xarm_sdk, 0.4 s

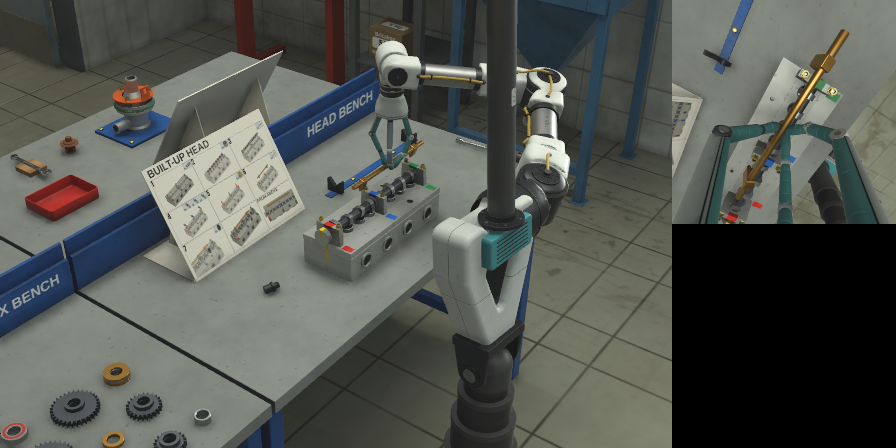R 562 -338 172, 0 0 -100, -100 -9 0, 6, tips 0 -13 199, 5 6 197, -5 6 197. Base. Camera -824 1310 1388, 58 -60 -54, -73 -69 -2
arm.set_servo_cartesian([562.4, -338.0, 172.3, 179.9, 0.1, -84.7])
arm.set_gripper_position(30)
arm.move_thumb(0.0, -13.3, 198.6)
arm.move_index(4.7, 6.0, 196.9)
arm.move_middle(-5.0, 5.8, 197.1)
base.move(0.0, 0.0, 0.0)

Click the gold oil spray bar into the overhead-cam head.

arm.set_servo_cartesian([604.2, -323.7, 180.7, 172.3, -0.3, -84.4])
arm.set_gripper_position(0)
arm.move_thumb(0.0, -0.2, 193.6)
arm.move_index(-4.8, -2.3, 192.1)
arm.move_middle(4.8, -2.5, 192.2)
base.move(0.0, -0.1, 0.0)
